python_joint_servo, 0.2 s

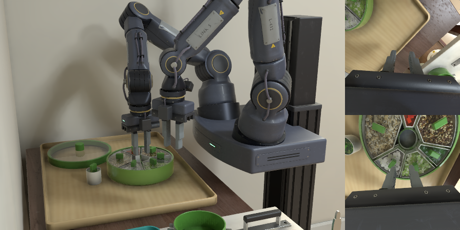R joints -3 56 36 105 -61 56 -23, 401 4 110, 0 0 -100, -99 -17 0, 28. L joints -34 19 -31 122 -15 44 50, 362 200 195, 0 0 -100, -57 82 0, 28. Torso joints 522. Base. Camera 728 1247 595, -32 -91 -28, -94 33 -1
right.servo_j([-0.058, 0.980, 0.623, 1.834, -1.059, 0.984, -0.399])
right.gripper.move(0.028)
left.servo_j([-0.587, 0.332, -0.547, 2.133, -0.261, 0.760, 0.865])
left.gripper.move(0.028)
torso.move(0.522)
base.move(0.000, 0.000, 0.000)

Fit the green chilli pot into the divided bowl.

right.servo_j([-0.040, 1.013, 0.576, 1.651, -0.993, 1.027, -0.255])
left.servo_j([-0.588, 0.330, -0.547, 2.132, -0.261, 0.763, 0.866])
